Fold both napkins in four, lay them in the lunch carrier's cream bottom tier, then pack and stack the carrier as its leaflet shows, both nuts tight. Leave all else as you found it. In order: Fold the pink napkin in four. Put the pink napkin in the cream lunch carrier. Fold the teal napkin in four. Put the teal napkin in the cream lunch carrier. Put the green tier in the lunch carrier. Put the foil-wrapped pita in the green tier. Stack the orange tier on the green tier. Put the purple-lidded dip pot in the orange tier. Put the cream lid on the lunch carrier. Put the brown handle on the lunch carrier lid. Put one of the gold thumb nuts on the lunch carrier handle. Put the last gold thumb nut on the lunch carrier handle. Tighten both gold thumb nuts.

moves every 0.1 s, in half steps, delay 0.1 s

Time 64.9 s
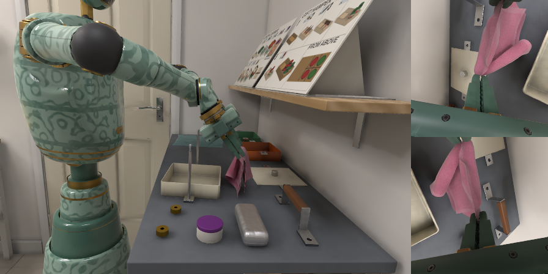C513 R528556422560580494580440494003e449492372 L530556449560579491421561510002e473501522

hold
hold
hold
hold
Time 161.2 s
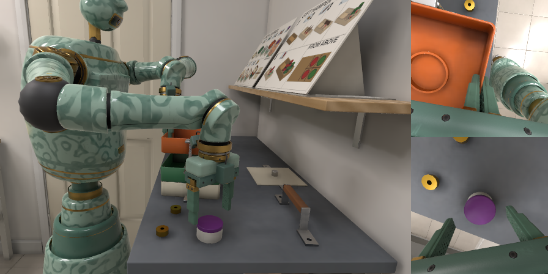C513 R505574372500600500577500564086e434516358 L472552438499597477401501510003e480492523

L500510502
L500510502
L500510502
L498508500
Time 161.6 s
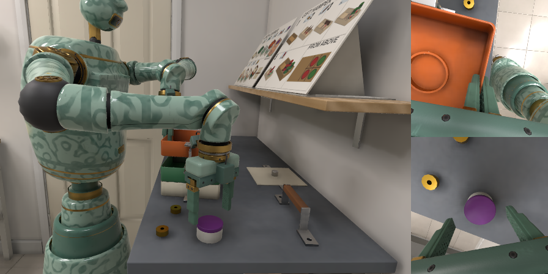C513 R505574372500600500577500564086e434516358 L472554438499597477400501510003e480493523

L498508500
L500508500
L500510500
L500510500
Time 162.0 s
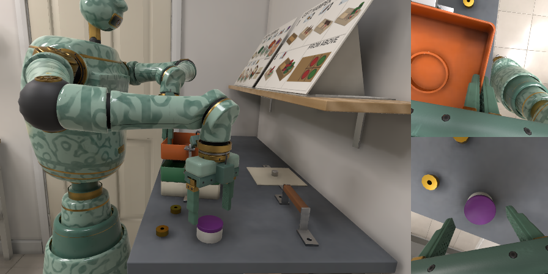C513 R505574372500600500577500564086e434516358 L472557438499597477400501510003e480494523

L498508502
L498508502
L500506502
L500502500
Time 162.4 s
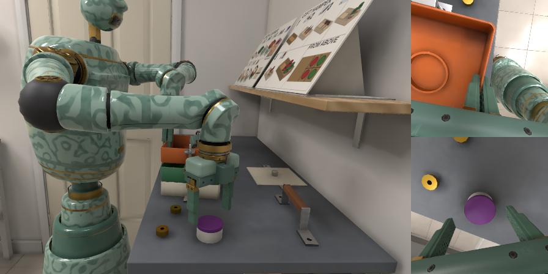C513 R505574372500600500577500564086e434516358 L471559438499597477400501510003e480496523

hold
hold
hold
R498518500 L500502502
R496538502 L500506502
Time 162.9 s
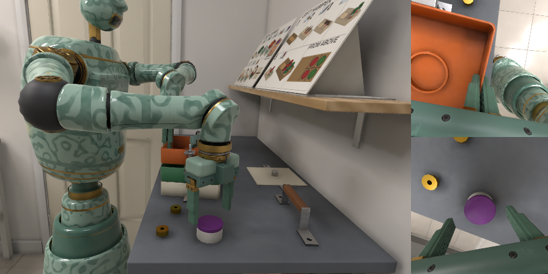C513 R505575372500600500577500564086e434516358 L471560438499597477400501510003e480496523

R496544502 L500508502
R498536502 L500506500
R498520500
hold
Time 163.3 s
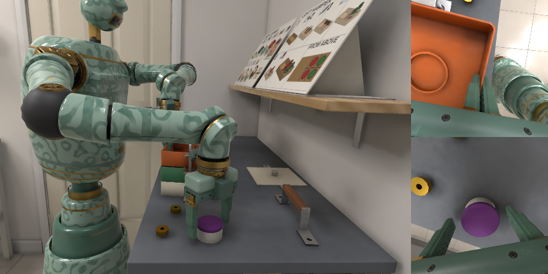C513 R504583372500600500577500564086e434520359 L472562438499597477400501510003e480498523

hold
R500498500
R500498500500500500460 L500500500500500500540
R500498500500500500460 L500500500500500500540
R498498500500500500460 L498498502500500498540
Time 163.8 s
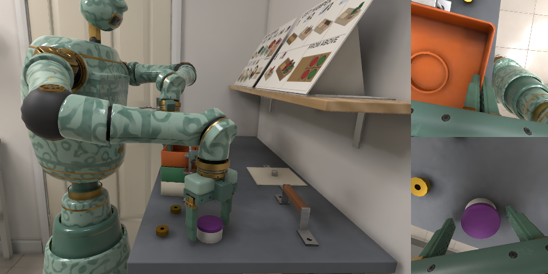C513 R504584372500600500577500564084e433520359 L472562438498597477400500510003e480498523

R498498500500500500460 L498498502500500498512
R500498500500500500490
R500498500500500500490
R500498502500500500490 L498496500
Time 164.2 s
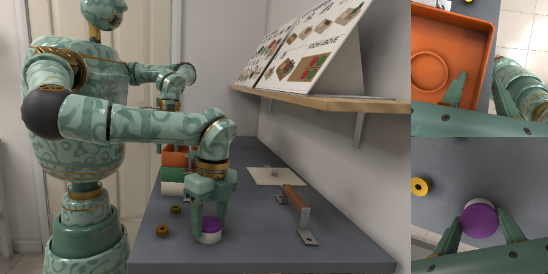C513 R504583372500600500577500564057e434520359 L472562438499597477400501510044e480498523

L498476500
R498496500 L498454502
R498478500 L497438520
R500456504 L497430540
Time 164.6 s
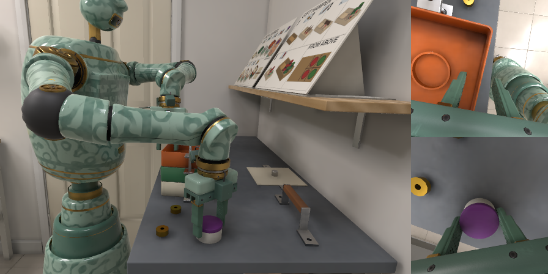C513 R504583372499600500577500564057e434520359 L472557438499597477400501510044e480495523

R509432513 L497436570
R518416525 L498452592500498500500
R529412538500500500500 L499470604504488502500
R535414548 L501480610508478503500
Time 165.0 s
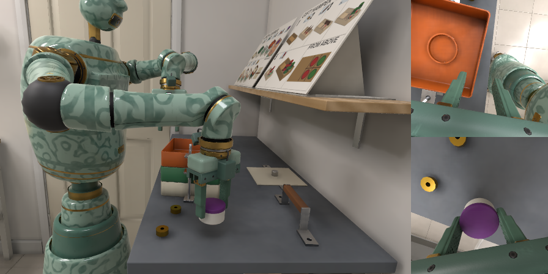C513 R506571374500600500577500564057e435516359 L471545451500597477400502509044e481486537

R540416551 L503488612512472505500
R538418554 L503492612512472505500
R536420562 L504492614512472503500
R531428570 L504494614510472503500
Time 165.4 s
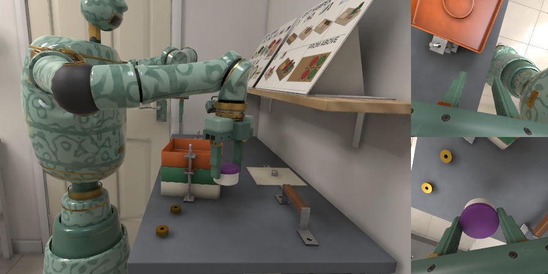C513 R514553385500600500577500564057e445509364 L473541474501599483400499491044e480479556

R518444583 L504494614510470505500
R504464594 L503494612512472505500
R493482601 L501492612512472503500
R485496603 L502492614512472503500
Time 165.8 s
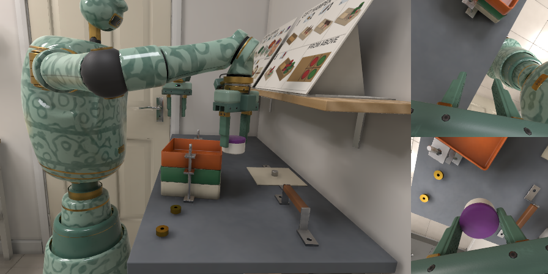C513 R518541401500600500577500564057e454502372 L474540497502599490404499471044e473475575

R479506604 L503492610512472503500
R477508602 L503494602510474503500
R462510593 L501496580508480503500
R443510580 L500496554506486504500
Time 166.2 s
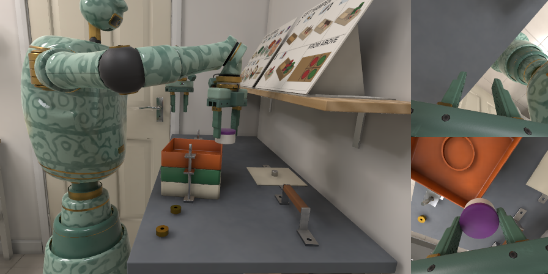C513 R515542423500600500577500564057e460500378 L475538520501600497412500453044e462474593

R422514557 L500498526
R410518536
R427532519 L498500500
R455544509
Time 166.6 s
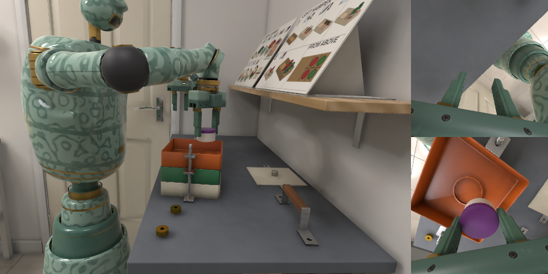C513 R500545437501600500577500564057e459500378 L476538527500600499415500447044e458475598

R478546503
R492536501
R498520500
R500506500
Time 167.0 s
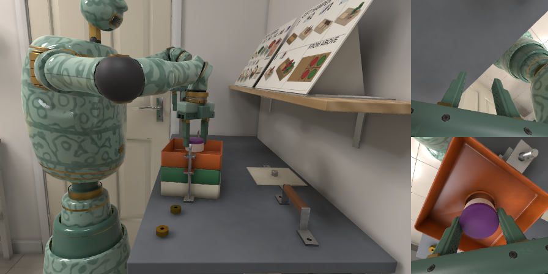C513 R494554438499600500577500564057e457505376 L475538527500600500415500447044e458475598

hold
hold
R498504502
R498512504
R500518504
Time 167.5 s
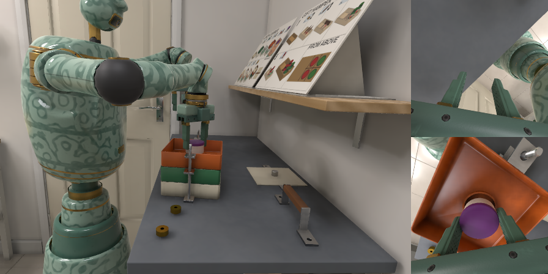C513 R494555438500600500577500564057e457506376 L475538527500600500415500447044e458475598

R500518500
R500514500
R498508500
R498504500
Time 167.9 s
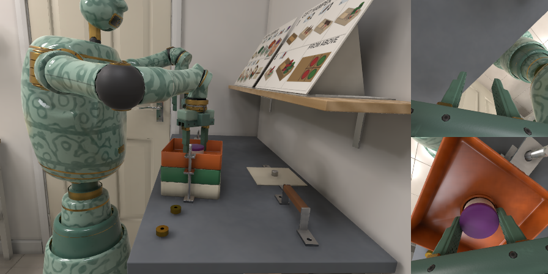C513 R494559438500600500577500564057e457509376 L475538527500600500415500447044e458475598

hold
hold
hold
R500498500500500498518 L522502493493494492511
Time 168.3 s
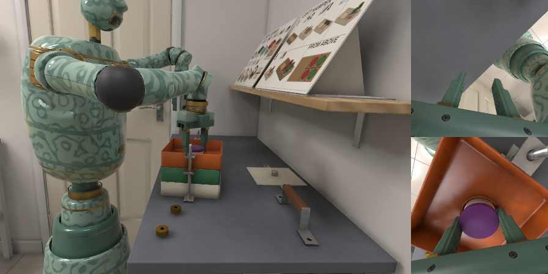C513 R494560438500600500577500564057e457509376 L475538527500600500415500447044e458475598

L547506481487488485500
R498498500500500500500 L572508471478484477500
R498496500 L594510462472480470500
R500480500 L604510459468478466500
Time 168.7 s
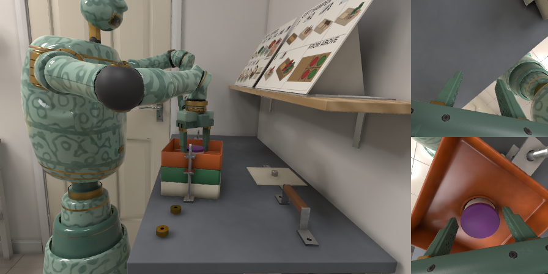C513 R494560438500600500577500564075e457509376 L487539523512599489420503440055e459478598

R500458500 L608508459466478466500
R498430500 L608506459466476466500
R500412498502502500500 L608506459466476464500
R507416489510508497500 L606506461466476464500
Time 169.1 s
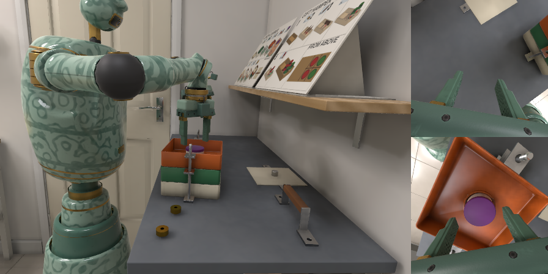C513 R494549439500600500577500564075e458504376 L509542514537588471433504426055e462486598

R515436481518516495500 L596504464468480468500
R522460472530526492500 L574504471474484474500
R528480468537534489500 L549500481483490481500
R532492464541538487500 L525498490491494491500
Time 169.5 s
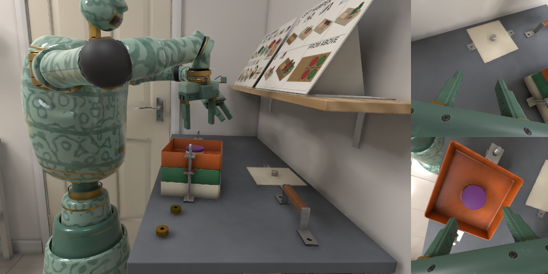C513 R498537434506599516585487551075e453498371 L527543507557572461443500418055e466496595

R534494462543540485500
R534494462543538485500 L500498500
R534492462541538487500 L498500500500500498500
R534492462539536487500
